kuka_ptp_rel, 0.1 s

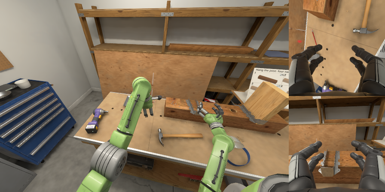R joints 39 -25 50 88 65 -38 51, 579 -460 235, 97 -22 3, -22 -97 0, 76, tips 19 -46 147, 18 45 146, -18 45 146, -18 -45 146. L joints -27 10 83 33 47 -129 72, 584 -60 230, 34 -19 -92, -94 -1 -35, 76, tips 18 46 147, 18 -46 147, -18 -46 147, -18 46 147. Torso joints 748. Base. Camera 119 -5 707, 78 -4 -62, -5 -100 0

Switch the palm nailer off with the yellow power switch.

R: PTP_REL {A1 -0.04, A2 0.00, A3 0.01, A4 -0.01, A5 -0.06, A6 0.03, A7 0.02}
R: GRIP(75.9)
L: GRIP(76.3)
SET_base({forward 10.9, left 26.3, turn_left 0.15})
